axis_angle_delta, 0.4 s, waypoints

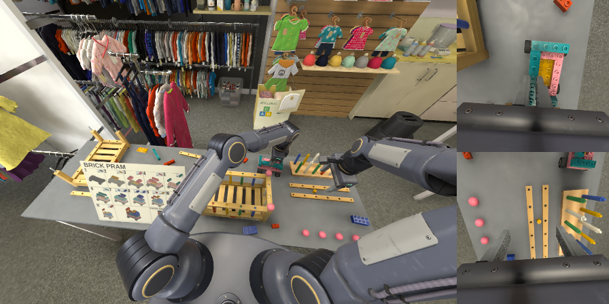R 391 -349 216, 15 3 -99, 99 4 15, 76. L 539 -171 102, 1 8 -100, 99 -12 0, 9. Base. Camera 49 6 769, 62 6 -78, 10 -100 0

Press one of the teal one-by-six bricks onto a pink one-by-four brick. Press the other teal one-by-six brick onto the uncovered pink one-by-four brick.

right position: 0.0 0.0 0.0; rotation: -0.48 0.48 0.73 0.1
left position: 0.0 -0.4 -0.4; rotation: -1.00 0.07 -0.01 3.5; gripper: 0.0
base: 0.0 0.0 0.0
